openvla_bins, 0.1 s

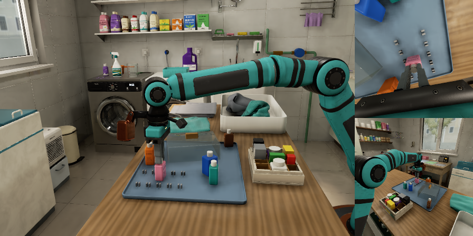R -58 133 921, 2 96 29, -24 29 -93, 17. Base. Camera 1293, -3 -96 -29

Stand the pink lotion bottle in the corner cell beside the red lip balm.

128 114 124 128 128 128 23 128 128 128
